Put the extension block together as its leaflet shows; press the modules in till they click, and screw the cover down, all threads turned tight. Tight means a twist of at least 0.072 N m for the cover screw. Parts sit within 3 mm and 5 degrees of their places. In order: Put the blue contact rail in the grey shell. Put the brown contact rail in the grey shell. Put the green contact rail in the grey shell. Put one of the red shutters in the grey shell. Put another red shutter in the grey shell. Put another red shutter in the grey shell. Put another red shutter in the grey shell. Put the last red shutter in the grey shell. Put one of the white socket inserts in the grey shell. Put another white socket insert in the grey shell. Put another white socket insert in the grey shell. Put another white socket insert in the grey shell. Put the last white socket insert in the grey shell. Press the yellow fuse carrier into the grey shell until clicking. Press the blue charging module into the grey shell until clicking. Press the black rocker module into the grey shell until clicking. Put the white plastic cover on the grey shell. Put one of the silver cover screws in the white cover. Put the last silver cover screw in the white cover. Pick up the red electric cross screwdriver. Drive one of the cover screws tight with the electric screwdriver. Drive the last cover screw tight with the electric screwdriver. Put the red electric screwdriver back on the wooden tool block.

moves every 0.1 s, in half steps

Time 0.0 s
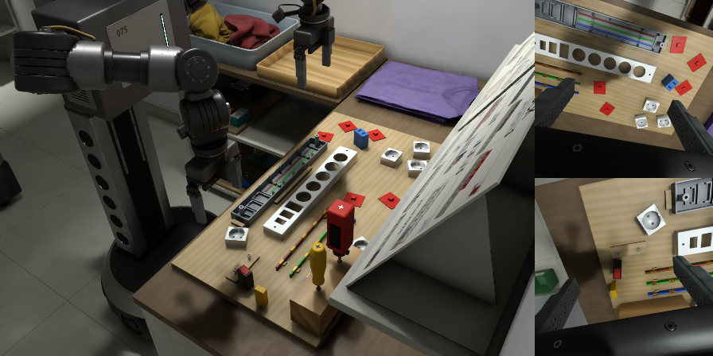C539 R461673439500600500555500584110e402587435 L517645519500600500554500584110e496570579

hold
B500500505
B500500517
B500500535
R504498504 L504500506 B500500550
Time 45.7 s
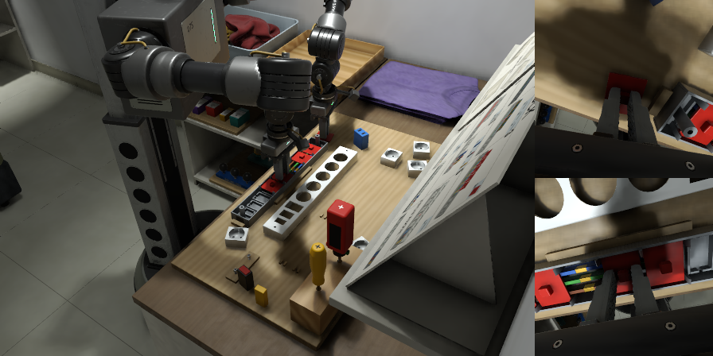C539 R494714510500600500441500419019e498615457 L526718560500600500460500409011e543620611

hold
R500492500 L500494500
R500478500 L500480500
R504454494500498500500 L498456496
R511430482500490500500 L492430490
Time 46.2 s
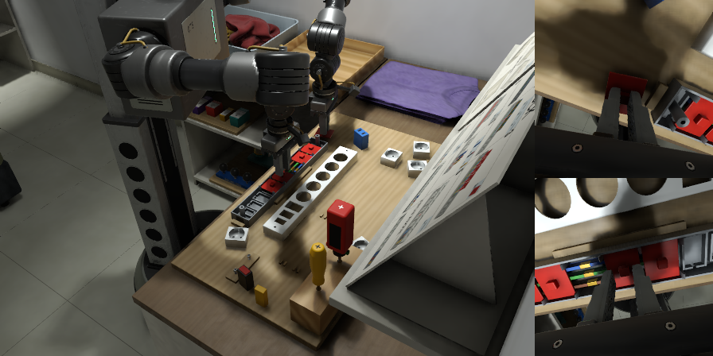C539 R494710509500600500442500419022e497612456 L527715560500600499460500409011e543617612

R524426459500478500540 L481426473502504500500
R541444431500464502540e448448438 L466440449502508500500
R555472408500454502540e443472428 L451466424502512502500
R564490394500446500536e444490432 L441484406500514500500
R566498392500444500500e450500438 L438496398500514500500
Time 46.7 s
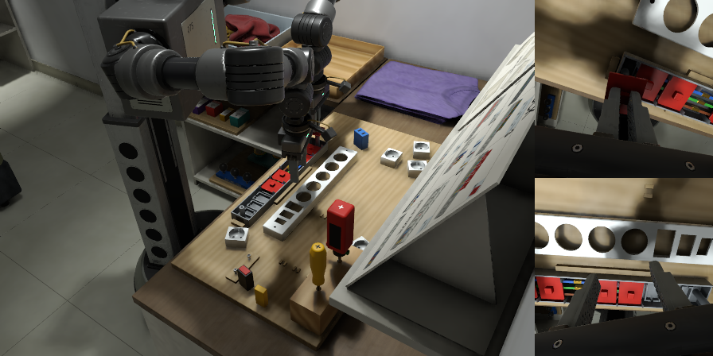C539 R506699490500600500473500404065e485602442 L517703544500600500452500412011e539609598

R566498392500442500500e458500452 L434500396500516500500
R566500392500444500500 L436504400500514500500
R564500392500444500500 L437512406498514500500
R564500392500444498500 L449522420498512500500
R566500394498442498500 L464530443498510500500
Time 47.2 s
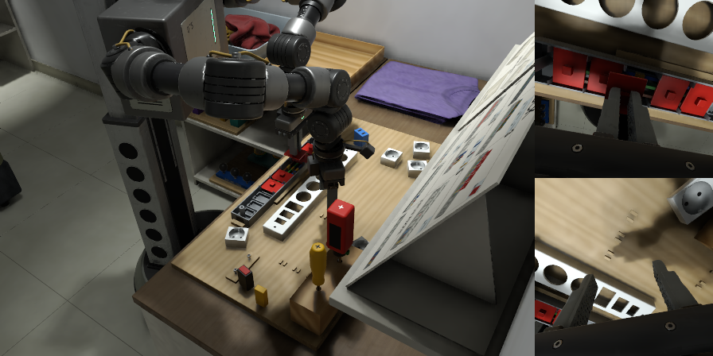C539 R521699465499600501519501402066e477602433 L503706522500600500443501418011e528612574

R566500396498442498500 L479528467
R564498400498444500500e508510504 L491516486
R553498416498454500500e512514506
R538500439500466500500
R523502465500480498500
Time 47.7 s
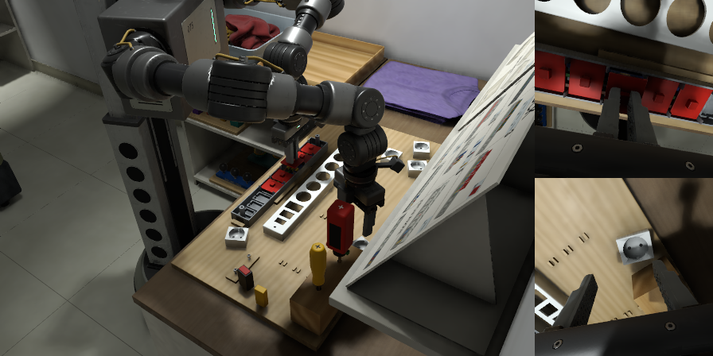C539 R534699445499600501553501416066e479604434 L501709519500600500442500419011e525614569

R511500484
hold
R500498500498500500500
hold
hold
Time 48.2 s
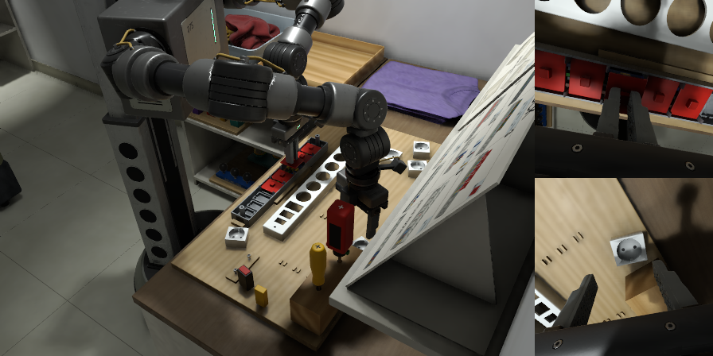C539 R535699443500600500555500417066e479604434 L501708519500600500442500419011e525614569

L500506500
L500514500
L500522502
L500524502
L500520500e500508498
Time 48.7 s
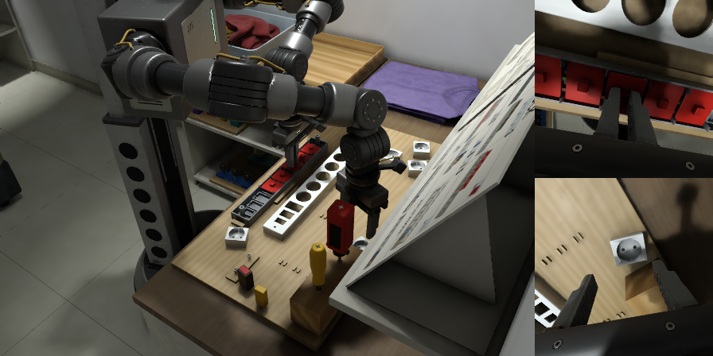C539 R535699443500600500555500417066e479604434 L501713519500600500442500419011e525617569

L500512500
L500506500
hold
hold
hold
R500486502 L498500500500500500511
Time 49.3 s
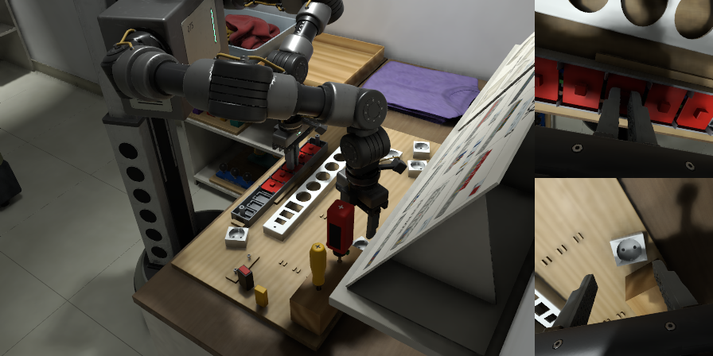C539 R535698443500600500555500417066e479604434 L501714519500600500442500419011e525618568

R500466502
R500434500
R498410500
R500390502
R500382502
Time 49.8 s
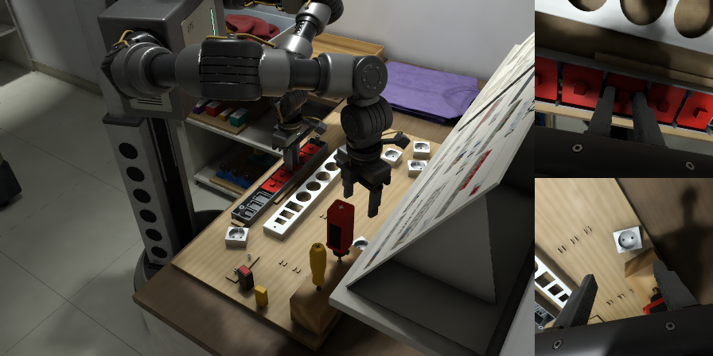C539 R535680444500600500555500417066e476595435 L501714519500600500442500419022e525618568

R500382502
R500392500e487428532 L502498500
R500418500e491436534 L500486500
R500444500 L502470502
R500472500 L510452508
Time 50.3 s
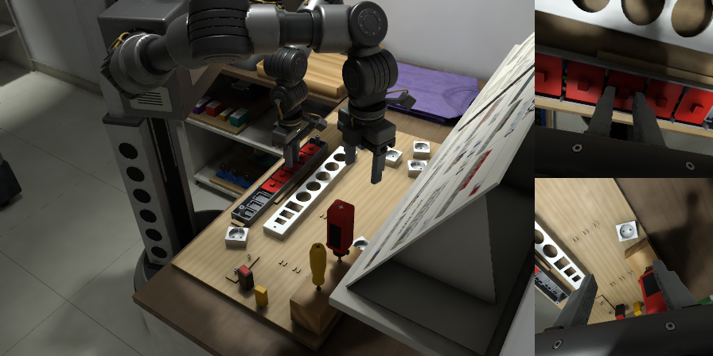C539 R535659444500600500555500417066e473580441 L501710520500600500442500419022e525616569

R500490500 L521444515500498500540
L543454532500494500540
L564474548500492500540
L584490561500490502535
L592498567500490502500
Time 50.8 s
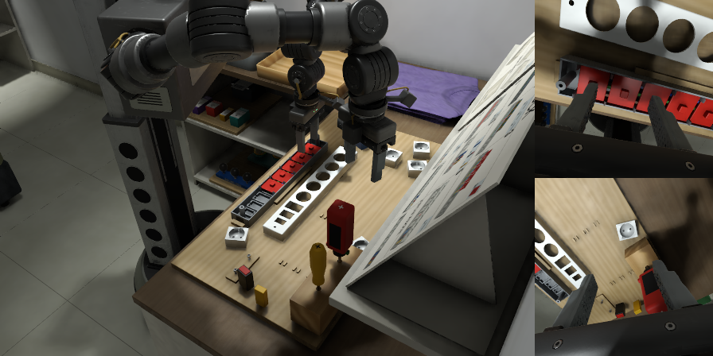C539 R535659443500600500555500417066e473579442 L515703529500600499446499416066e531609581

L594500569502490500500
L593500571502490500500
L594500569500490500500e527492579
L596500570500488500500e523488579
L596500570500488498500
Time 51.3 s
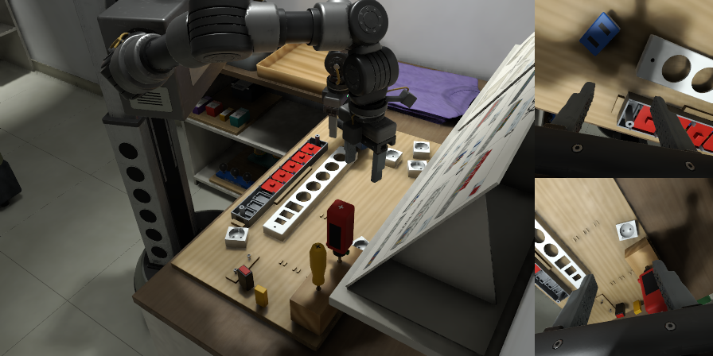C539 R535659444500600500555500417066e473579442 L537703546500600500454500411066e539608600

L594500569500488498500
L594500569500490500500
L593500571500490500500
L594498569500490500500
L596500570500488498500
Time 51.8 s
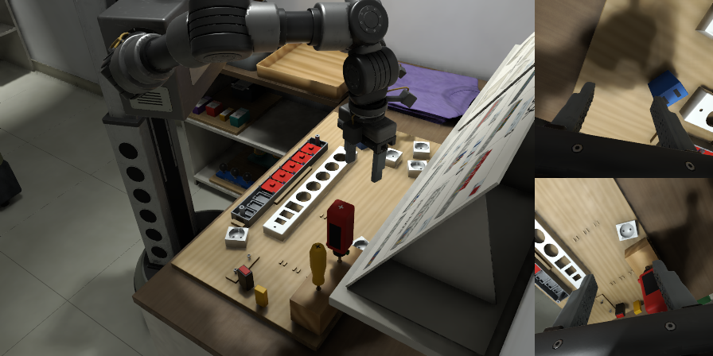C539 R535659444500600500555500417066e473579442 L560703563500600500462500408066e542608615

L590500565500490500500
L582500561500490500500
L562498546500492500500
L541500530
L521500515
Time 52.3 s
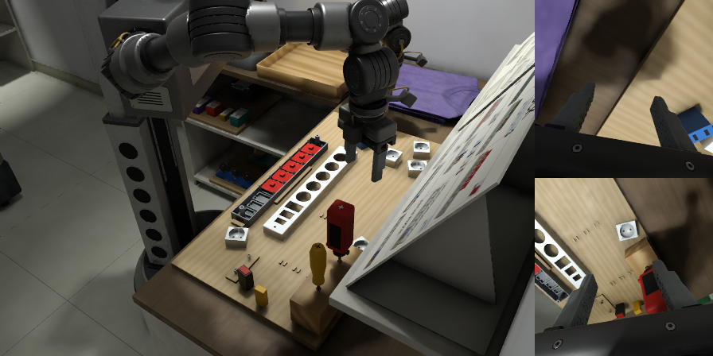C539 R535659444500600500555500417066e473579442 L575703575499600500468499405066e542609621

hold
hold
hold
B500500496
B500500483
R498500498 B500500465
